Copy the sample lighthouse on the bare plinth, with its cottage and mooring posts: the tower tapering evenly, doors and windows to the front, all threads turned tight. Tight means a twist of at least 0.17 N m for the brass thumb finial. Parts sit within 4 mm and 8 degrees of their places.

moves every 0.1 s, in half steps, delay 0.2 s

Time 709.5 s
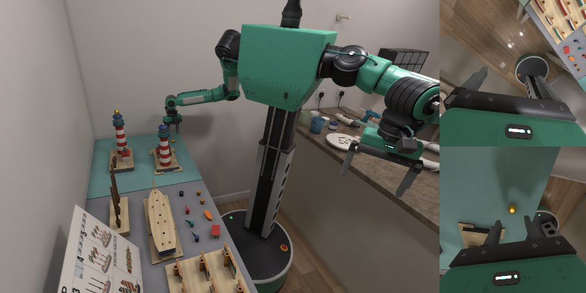C530 R440682590503600497573500568051e527606605 L601586364500600501418500557110e687549392

hold
hold
hold
R503506503499498501497
R504514504499498501489
R504524504
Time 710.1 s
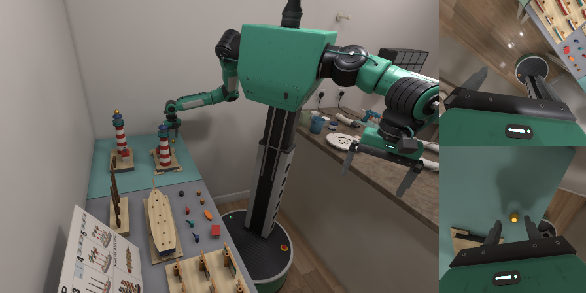C530 R438688590500600500569500572051e526607604 L601586364500600501418500557110e687549392

R503530503500500500496
R503528503
R501520501
hold
R501502501
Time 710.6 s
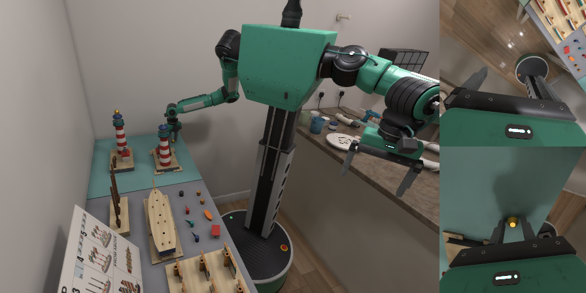C530 R439694591500600500569500573036e526609602 L601586364500600501418500557110e687549392

hold
R500500503500500500481
hold
hold
hold
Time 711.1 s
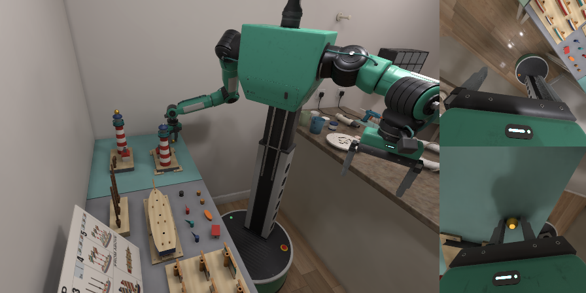C530 R439695591500600500569500573026e526609602 L601586364500600501418500557110e687549392

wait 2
R500488500
R501470499500496500500
R505444494500484500500
R509426487500470500500
R512424475500452500500
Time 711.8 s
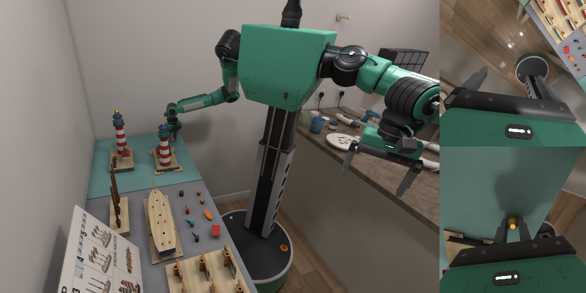C530 R439691590500600500567500574023e527608603 L601586364500600501418500557110e687549392

R516432468500438500500
R516440465500432500500
R516444465499432499500e496460534
R516446465499430499500e502476518
R516446465500430500500e513496501
